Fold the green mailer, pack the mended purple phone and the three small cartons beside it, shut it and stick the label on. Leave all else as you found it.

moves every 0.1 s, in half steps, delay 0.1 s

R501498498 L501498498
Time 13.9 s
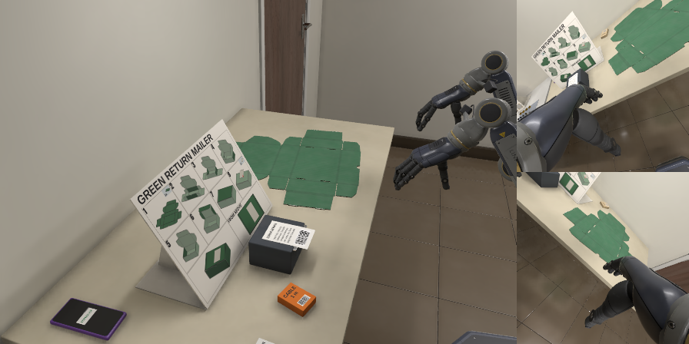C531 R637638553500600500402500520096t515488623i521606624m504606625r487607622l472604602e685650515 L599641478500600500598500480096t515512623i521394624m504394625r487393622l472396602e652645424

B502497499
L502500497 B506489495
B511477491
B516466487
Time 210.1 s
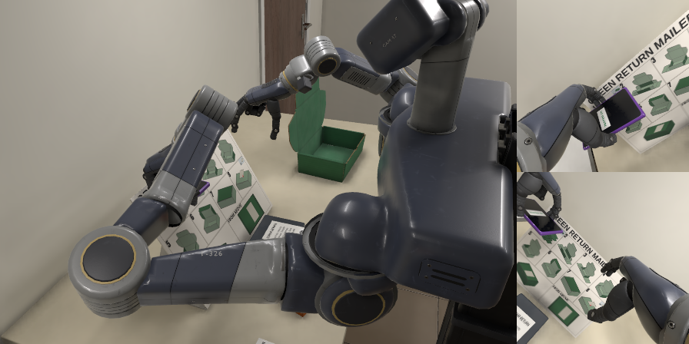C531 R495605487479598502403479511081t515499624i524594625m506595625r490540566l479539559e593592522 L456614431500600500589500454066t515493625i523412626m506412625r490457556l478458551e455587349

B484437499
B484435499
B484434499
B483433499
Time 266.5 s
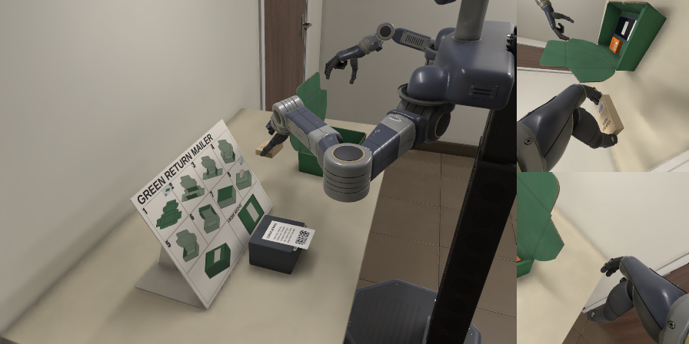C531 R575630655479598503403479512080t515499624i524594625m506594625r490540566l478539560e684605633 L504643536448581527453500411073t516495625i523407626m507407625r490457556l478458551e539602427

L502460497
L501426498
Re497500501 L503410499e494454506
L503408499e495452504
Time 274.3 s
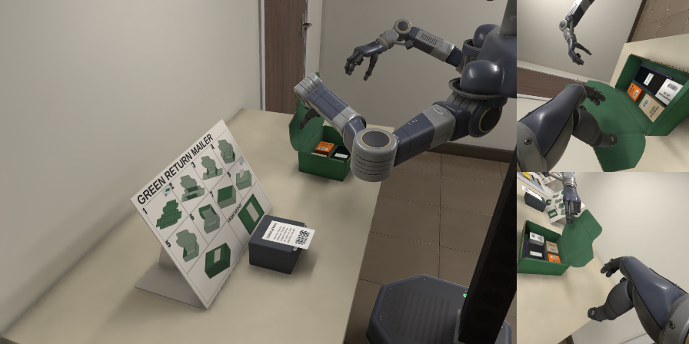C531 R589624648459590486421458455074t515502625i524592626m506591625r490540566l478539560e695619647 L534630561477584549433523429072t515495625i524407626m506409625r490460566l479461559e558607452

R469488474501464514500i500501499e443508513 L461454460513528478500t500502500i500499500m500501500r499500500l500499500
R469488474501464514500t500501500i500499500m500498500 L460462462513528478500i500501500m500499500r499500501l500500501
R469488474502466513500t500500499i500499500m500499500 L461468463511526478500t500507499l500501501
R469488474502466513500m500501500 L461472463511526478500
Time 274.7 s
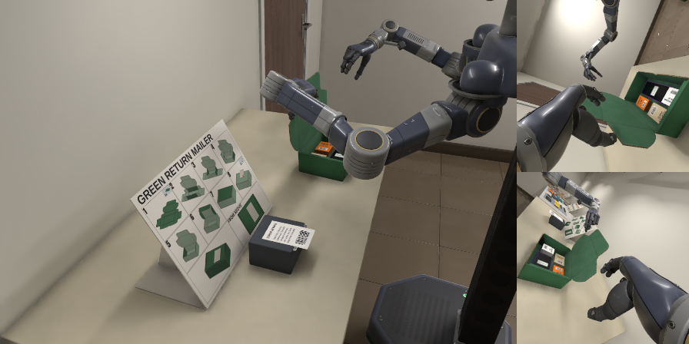C531 R582622642455586475441451436075t515501625i524592625m506592625r490540566l478539560e682620650 L526619553502580560425541448072t515496625i524408626m506409625r490460566l479461560e554607461

R470488473501466514500m500501500 L463474464511526478500
R469488474501466514500e434488505 L478484475506518485500
R469488474502466515500t500501500
R469486474503466514500
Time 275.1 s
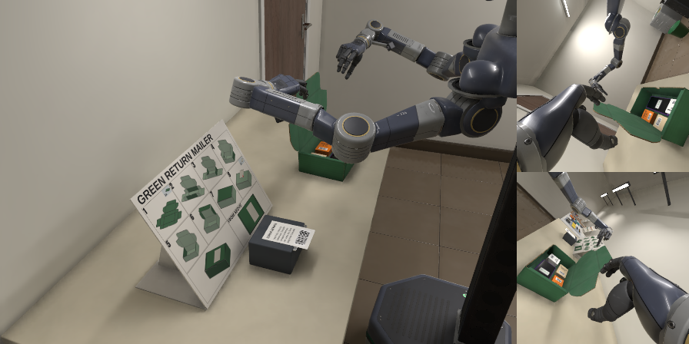C531 R574619637454581464466446423076t515501624i524592625m506592625r490540566l478539560e668618651 L520614548521574564424554463074t515498624i524409626m506409625r490460566l478461560e551604471

R470486473502464513500m500499500
R467488473502464513500
R465488472501466514500i500499500
R467488473501466514500
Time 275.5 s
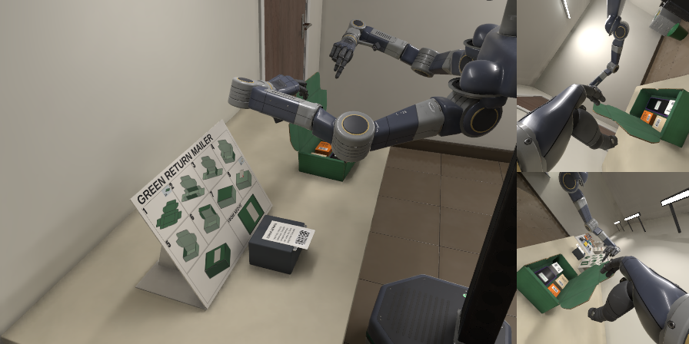C531 R567616631457577453494445416075t515502624i524592625m506592625r490540566l478539560e651614649 L520614548521574563424554463074t515498624i524409626m506409625r490460566l478461560e551604471

R470488475502468513500
R482490483502480508500
R495494492
hold
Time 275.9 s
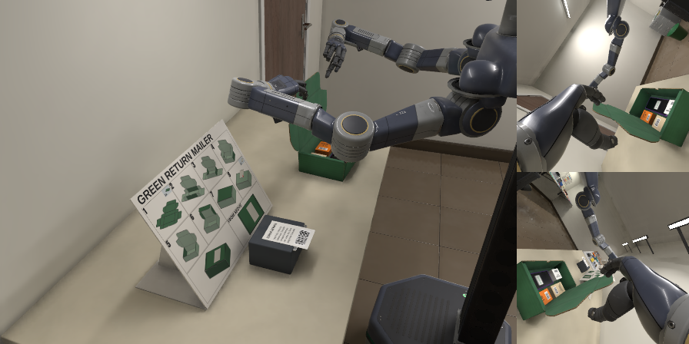C531 R561614626461574446514446417074t515502624i524591625m506592625r490540566l478539560e640610646 L520615548521575563424554462074t515498624i524409626m506409625r490460566l478461560e551604471

R503500499500500500500
R503500499
hold
hold
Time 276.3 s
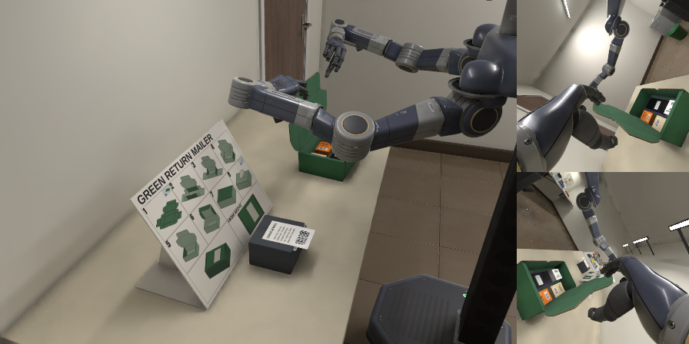C531 R561614626461574445514446417074t515502624i524591625m506592625r490540566l478539560e640609646 L520615548521575563424554462074t515498624i524409626m506409625r490460566l478461560e551604471

hold
L505498499
hold
hold
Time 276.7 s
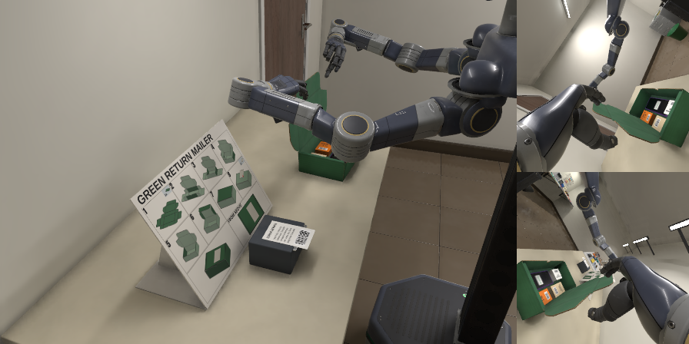C531 R561614626461574446514446417074t515502624i524591625m506592625r490540566l478539560e640609646 L521615548521575563424554462074t515498624i524409626m506409625r490460566l478461560e551604471

hold
R493518484e495504497 L509518517
R484538472e494512494 L517536534
R482546468e493524489 L520544540
R482546468e487526487 L519544539502500501500
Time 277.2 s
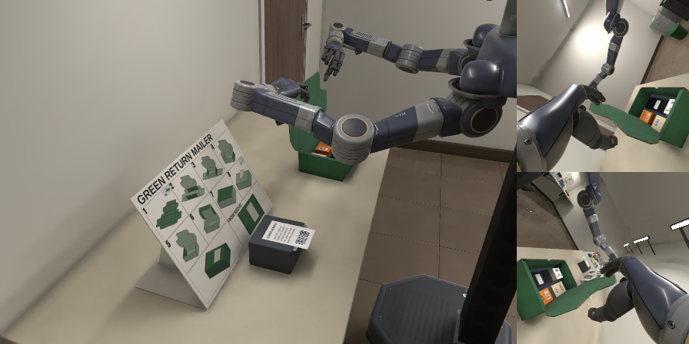C531 R558620623461574446514446417074t515502624i524591625m506592625r490540566l478539560e639612645 L523620552522575563424554462074t515498624i524409626m506409625r490460566l478461560e551608472

R483542466502500501500 L517544538
R484538467501502498500t500503500i500499500 L515540534500498500500t500498500i500501500m500501500
R491522480498512492500t500502500m500498500 L510522522494488494500t500494501m500502500r500500499l501500499e504512498
R498506492498524485500t500502500i500498500m500497500 L506506506488476488500t500498500i500502500m500503500r501500500l501500500e505504473
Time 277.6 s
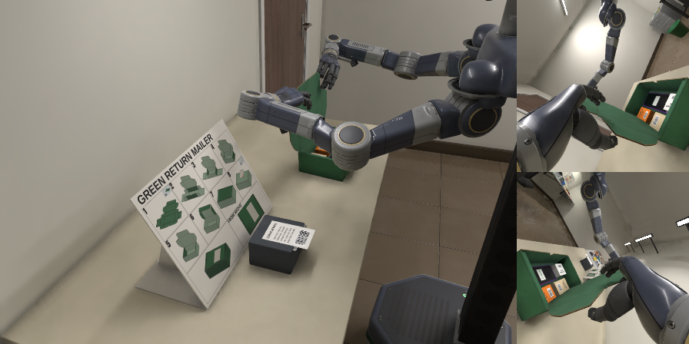C531 R554629616461575446512446417073t515503624i524591625m506592625r490540566l478539560e639618643 L525629561521575563425554461073t515497624i524409626m506409625r490460566l478461560e552613474

R505498499498530480500 L505496496487470487500t500496500i500501500m500502500
R509494496497532482500t500502500m500499500 L508494495488468486500t500495500i500502500m500502500r500499498l500499498
R509496493497532486500i500498500m500499500 L509496496489468487500t500492500i500502500m500503500r500500497l500500497
R509498493497534489500i500499500e551514512 L511498497492466490500t501493500i500503500m500504500
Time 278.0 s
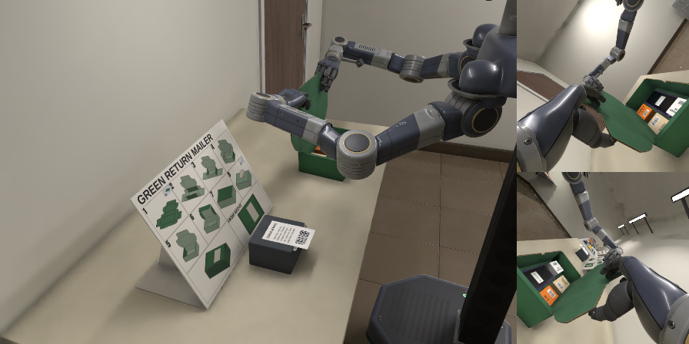C531 R554629616461579453488445418070t515504624i524589625m506589625r490540566l478539560e646620646 L526629561516579560440556443066t515493624i524411626m506411625r491460566l479461559e554614466

R511496490496536491500t501507501i500497500m500497500l501500499e556514512 L514498497495464492500i500503500m500505500r500500497l501500498
R514496488495536492500t501510501i500496501m500496500r500500497l501500497e556516508 L518496497497464493500t501497500e526504445
R513496487497536493500i500496500 L520496498497464493500t501499500m499503500r500500499
R511498486496536495500m499496500r500500497 L519496500497464493500t502502500m499501500r500500502l500500502
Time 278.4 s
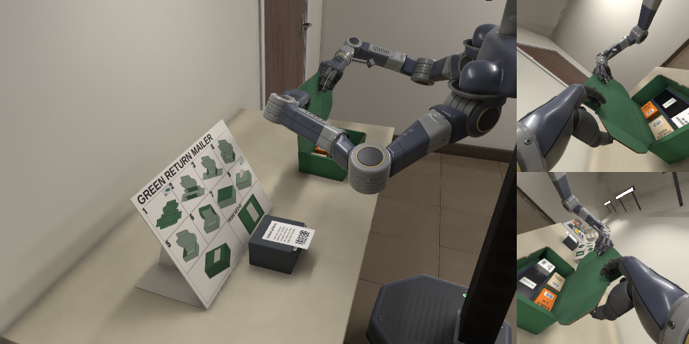C531 R556629614455581463460444427062t514509625i524585626m507587625r490540564l479539558e661625648 L528629560504581558464556425059t513489624i524414626m507415625r490460562l479461556e561616451

R510496483495536497500t502506500i500498500m499496500r500500497l500500498 L520496502499464495500t502502500r500500504l500500503
R507498481495536497500t502506500i500498500l500500498 L518498506500464496500t503500500i500502500m499501500l500500503e521484461
R505498480494536499500t502507500i500497500m499496500r500500497l500501498 L519498507503464495500e518472462
R504498477493536500500l500501498e538488506 L520498510506464494500t505497501i500503500m499501501
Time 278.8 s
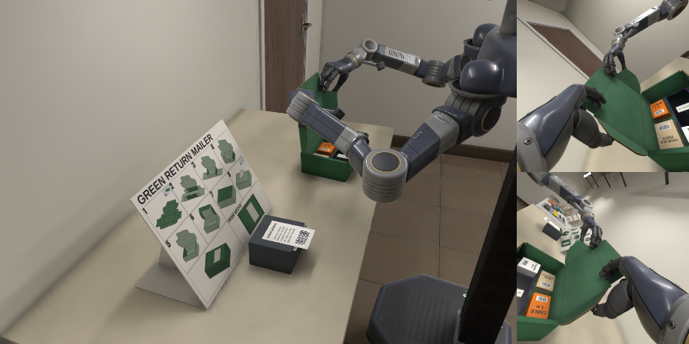C531 R557628611448581473441443443055t512512625i524582626m506583625r490540561l479539555e671626648 L531628561492582557487556418059t511490624i524416626m507418625r491460565l479461559e565612442

R502500478491534504500t503507499i500497499m500497499r500501498e533480508 L519500511510464494500t504497500i500500499m500501500
R500500477487532506500t503508499i500497500m500497499l500501498e528478507 L520500514513466494500t504492500i500502500m500502500r500500498l500500498
R499500478485530510500i500497500m500497500e520484505 L519502516518470492500r500500497
R498500480484526511500t502507499e513496501 L516502516520476493500t504492500i500504500m500503500l500500497
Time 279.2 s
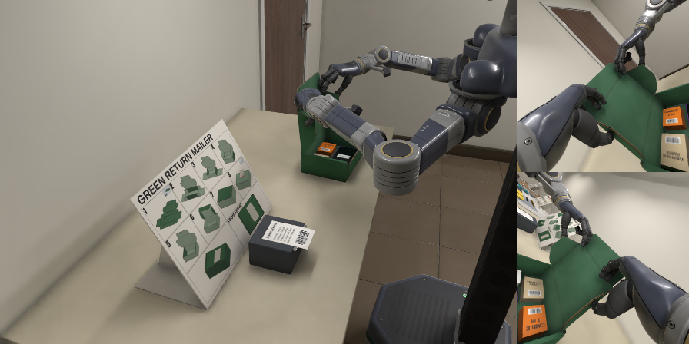C531 R557628607440578481431438464048t513516624i524579625m506579624r490541559l478541553e678622650 L535628564480577560511563423052t511487624i524417625m507422625r491460564l479461558e567599438

R501500491494508506500t502504500r500500501l500500501e504486505 L508500507508494498500t504495500r500500497
R504498505505488499500t502500500i500502500m500502500r500500504l501498503e495488504 L499498495493510503500t504497500i500501500m499500500r499500497l500500498e507568497
R503498514513478494500t502494500i500505500m500505500r500499504l501498506 L489498487486520508500t503499500m500499500
R503498514516472493500t501493500i500505500l500499503 L488500486485528510500t502501500i500498500m500497500r500500501l501500500
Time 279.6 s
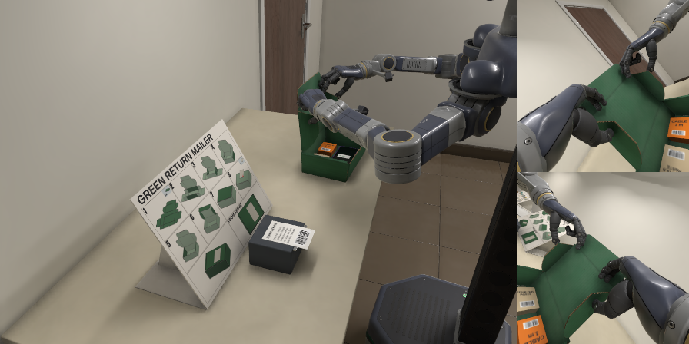C531 R557628607438576480432435466047t514516624i524578625m506579625r491541561l479540555e678621650 L535628564480576562512565425047t513484624i524420625m506423625r490460561l479461555e568608438

R504500516515468498500t502493500i500504500m500504500r500500502l500500502 L489500487488532509500t501504501i500497500m500494501l500500502
R504502516513466501500r500500502l500500502 L491500488492534509500t501506501i500497500m500494501r500501503e494544526
R504500516510464503500t502496500i500502500m500502500 L491500488497536510500t501506500i500497500m500495500r500500502e488532532
R503500514509464505500i500502500r500500502l500500502 L490498489499538509500m500496500r500500502l500500502e483526536
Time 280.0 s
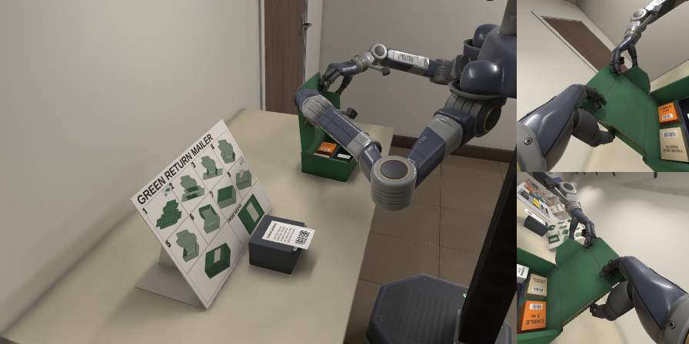C531 R558628610445579474442441444060t515509624i524583625m506584625r491540564l479539558e672626648 L533629561489579560488559420057t515489625i524417625m506418626r490460563l478461557e567620443

R510492515507468504500t500500501 L491490483500532507500r500500502e483508529
R524464522503482502500 L499466467500518504500i500499500m500499500r500500502
R540440526t499502500 L505440452l501500501
R547432526e526464515 L508430447
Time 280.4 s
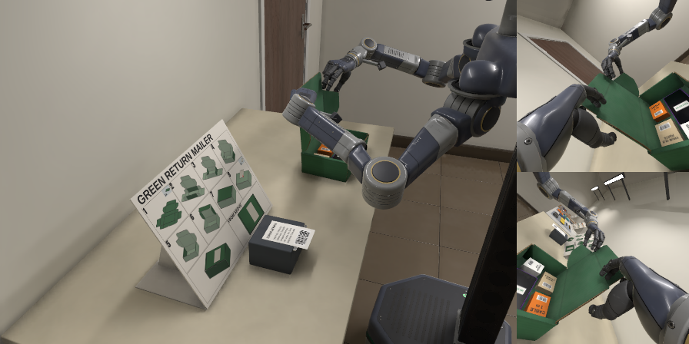C531 R561623614448579467455442432062t516508625i524585625m506584625r491540565l479539560e670624649 L532624556497579561470558424062t515492624i524416625m506415625r490460565l478461559e566619444

R543440521 L507440453
R522466513 L504468474t500499500
hold
hold
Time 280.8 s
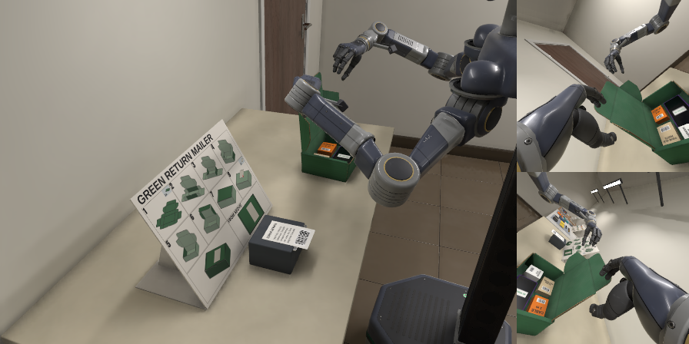C531 R569613618448579468455442432061t515509624i524585625m506584625r491540565l479539560e674620651 L533613548496579561471558424061t515492624i524415625m506415625r490460566l479461559e567615441

hold
R485486491492504493500t500498500i500502500m500502500 L540518484497500501500m500501500e525506473
R465474484482510487500t500496500i500504500m500504500 L572538469492500505500m500501500e545512455
R457470479479512485500 L568550475484502511500t500493500i500503500m500503500e537502461
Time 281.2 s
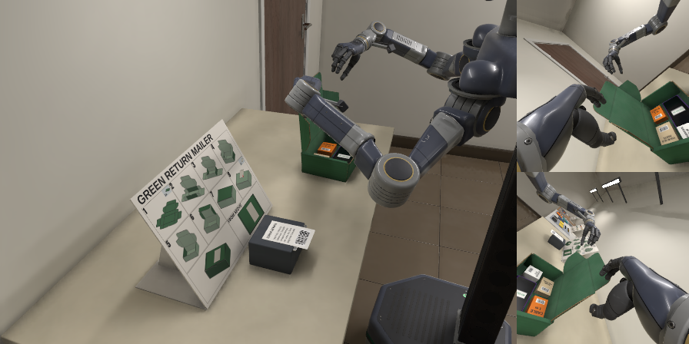C531 R565612617450579465451441436063t515508624i524586625m506585625r491540565l479539560e670617652 L538617546496580560470556423061t515491624i524415625m506415625r490460566l479461559e572617436

R456470481479512485500t500497500i500503500m500503500 L552558494476504516500t500496500m500503500e513482482
R454472484480512486500t500497500i500502500m500503500 L538558506471506518500t500493500i500504500m500504500e494466494
R454474484480512486500t500497500i500503500m500504500 L531556511468506518500t501484498i499509499m500509498r500500497l500500498e482458503
R456472483479512485500t500497500i500503500 L527554514470504519500t500496500i500502500m500502500r500499500l500500501e477456512
